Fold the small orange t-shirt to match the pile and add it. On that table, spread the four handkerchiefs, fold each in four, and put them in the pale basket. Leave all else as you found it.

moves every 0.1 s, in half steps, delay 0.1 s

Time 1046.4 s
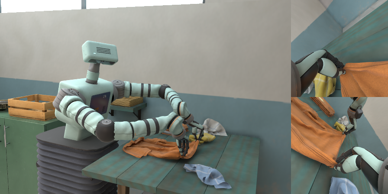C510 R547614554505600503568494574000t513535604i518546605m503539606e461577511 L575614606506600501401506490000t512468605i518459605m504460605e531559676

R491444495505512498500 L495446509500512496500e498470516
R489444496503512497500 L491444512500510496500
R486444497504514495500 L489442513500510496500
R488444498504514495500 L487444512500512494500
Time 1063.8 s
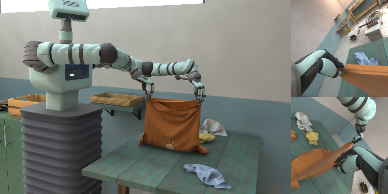C510 R505558605508600498597492476000t513536604i519546605m503538605e458504539 L568558577506599485465517592000t510467604i518461605m503459605e504526654

Re505518498 L496492499e512522502
Re505518498 Le510522502
Re505516498 Le510520502
Re505516498 Le511522500
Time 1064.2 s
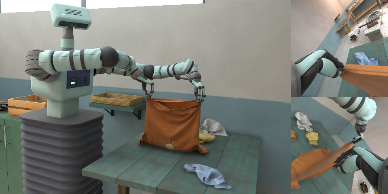C510 R505558605508600498597492476000t513536604i519546605m503538605e460507539 L568558577506599485465517592000t510467604i518461605m503459605e507531656

Re507518498 Le511522500
Re507518498 Le511522500
Re507518498 Le511522500
Re507520498 Le511522500
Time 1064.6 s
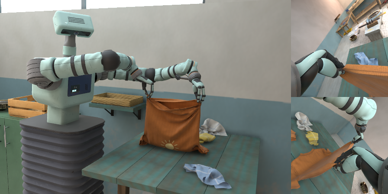C510 R505558605508600498597492476000t513536604i519546605m503538605e461511538 L568558577506599485465517592000t510467604i518461605m503459605e509535657

Re506518500 L496496499e511520498
R498498499e504514500 Le510518497
Re504512500 L496498499e508514497
Le506510496
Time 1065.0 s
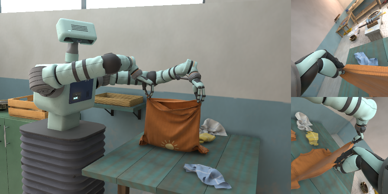C510 R506558605508600498597492476000t513536604i519546605m503538605e462513538 L568558577506599485465517592000t510467604i518461605m503459605e511539657

hold
hold
hold
hold
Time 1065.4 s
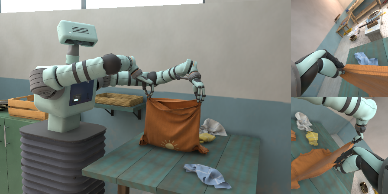C510 R505557605508600498597491476000t513536604i519546605m503538605e462514538 L567557577506599484465517592000t510467604i518461605m503459605e511540657

R496500499
hold
hold
hold
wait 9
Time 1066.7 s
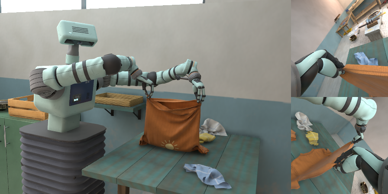C510 R505558605508600498597492476000t513536604i519546605m503538605e462514538 L568558577506599485465517592000t510467604i518461605m503459605e511540657

hold
R493508491 L493508491500498500500
R488520480 L486518482
R482530469501500503500 L481530471500496500500
R478538462500500504500 L478538462500494500500
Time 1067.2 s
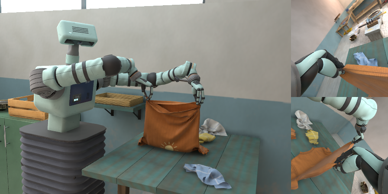C510 R503562601508600499597492476000t513536604i519546605m503538605e462516533 L566562574506599485463517591000t510467604i518461605m503459605e511542657

R477542459500500504500 L475540458500492500500
R477542461e503534460 L475542460500492500500
R477542461500500504500e501534460 L477542461498494499500
R477542461500502504500 L477542461498494499500
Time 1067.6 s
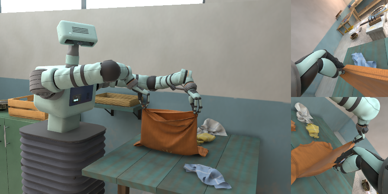C510 R499573592505600499597495477000t513536604i519546605m503538605e463522524 L561573565507599485458517589000t510467604i518461605m503459605e512547654

R477540461500502504500 L477540461500492500500
R477542461500500504500 L475542460500494500500
R475542458 L475542460501494498500
R475542458500500504500 L475542458501492498500
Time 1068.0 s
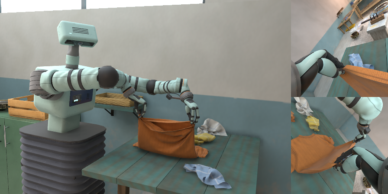C510 R494583583503600500597497476000t513536604i519546605m503538605e461527516 L556583556508599485453517587000t510467604i518461605m503459605e511552649

R477542461 L475540458498492499500
R477542461501500503500 L477542461498494499500
R477542459e484542457 L477542461500494500500
R475544458499500502500e482544459 L473544459500494500500
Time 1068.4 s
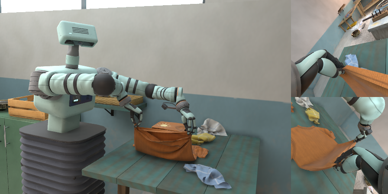C510 R489593574500600501597500476000t513536604i519546605m503538605e458534507 L552593547509598485449517584000t510466604i518461605m503459605e510558642

R474544458499498502500 L474544458
R474546458 L474544458500496500500
R474546458 L473546459
R475546458 L475544460501496498500
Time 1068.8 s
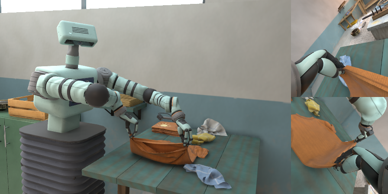C510 R484603565500600501597500477000t513536604i519546605m503538605e453543497 L546604537509599486446517583000t510466604i518461605m503459605e507563633

R475544460500498500500 L475542460499494497500
R476540463 L477540461498494499500
R478536463498498499500 L478536463500496500500
R478534463 L477532465500496500500
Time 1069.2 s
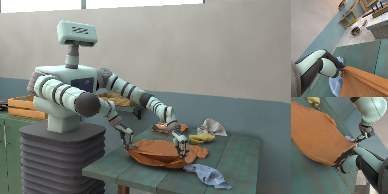C510 R479613556500600500598500479000t513536604i519546605m503538605e446550489 L541613528510599486443517581000t510466604i518461605m503459605e503569624

R479530466500498500500 L479528466
R482526469500496500500 L480526469501496498500
R483522472500496500500 L481522471
R483520472500496500500 L483520472498498499500
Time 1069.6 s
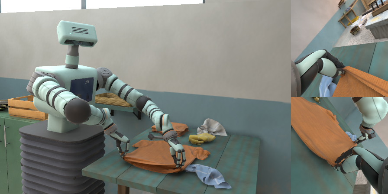C510 R475620548500600500598500481000t513536604i519546605m503538605e439553483 L537620521510599487441517579000t510466604i518461605m503459605e498571616

R485518473500496500500 L484516475498496499500
R486516475500496500500 L485514477
R489512483 L489510483500498500500
R492506488500498500500 L492504488
